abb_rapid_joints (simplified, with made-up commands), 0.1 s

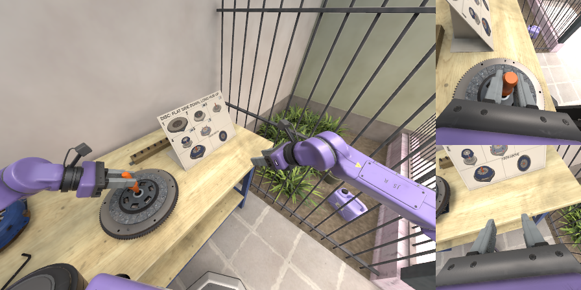R joints 82 55 110 122 60 72 -1, 508 -69 1036, 45 54 -71, 77 -64 0, 49. L joints 75 133 105 138 127 59 -75, 347 349 1021, 52 -59 -62, -75 -67 0, 24. Torso joints 704. Base. Camera 132 16 1426, 72 14 -68, 19 -98 0
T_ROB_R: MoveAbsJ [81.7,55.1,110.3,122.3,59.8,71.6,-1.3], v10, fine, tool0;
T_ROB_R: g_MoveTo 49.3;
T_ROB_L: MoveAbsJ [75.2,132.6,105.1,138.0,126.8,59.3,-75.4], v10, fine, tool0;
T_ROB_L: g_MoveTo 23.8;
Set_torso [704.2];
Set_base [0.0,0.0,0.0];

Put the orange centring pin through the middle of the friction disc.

T_ROB_L: MoveAbsJ [75.2,132.7,104.7,137.9,126.8,59.3,-75.8], v20, fine, tool0;
T_ROB_L: g_MoveTo 0.0;
